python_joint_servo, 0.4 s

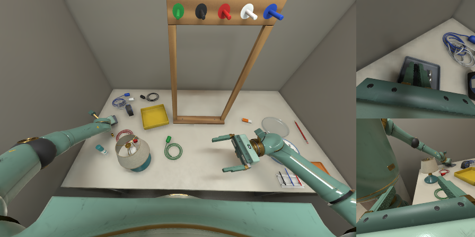R joints 2 50 -25 104 -72 85 -123, 288 -158 220, -16 98 -8, 99 16 -3, 110. L joints 48 39 -82 47 17 -43 -65, 575 502 19, 59 48 -65, 63 -78 0, 11. Torso joints 422. Base. Camera 114 2 671, 61 1 -80, 2 -100 0
right.servo_j([0.040, 0.869, -0.442, 1.809, -1.256, 1.486, -2.144])
right.gripper.move(0.110)
left.servo_j([0.843, 0.680, -1.426, 0.828, 0.294, -0.759, -1.132])
left.gripper.move(0.011)
torso.move(0.422)
base.move(0.000, 0.000, 0.000)

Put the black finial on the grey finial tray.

left.servo_j([0.844, 0.680, -1.426, 0.827, 0.295, -0.759, -1.134])
left.gripper.move(0.026)
